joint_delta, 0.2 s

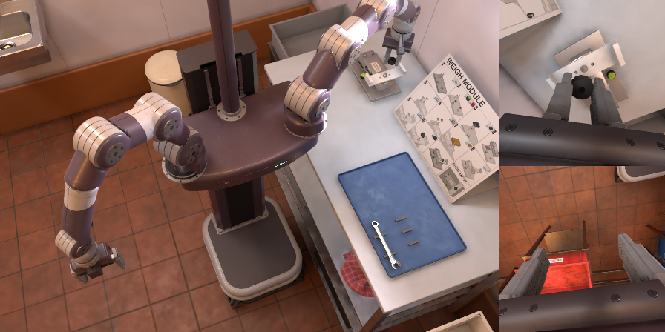R joints 60 13 39 95 0 33 -60, 237 -498 244, 0 0 -100, 0 100 0, 94. L joints 115 51 21 60 1 49 22, -156 646 188, 2 -1 -100, -66 -75 0, 28. Torso joints 888. Base. Camera 777 -224 1496, -48 15 -87, 37 93 -4

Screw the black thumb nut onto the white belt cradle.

R499500500500499499501500 L511545493466492491508472 B500500500
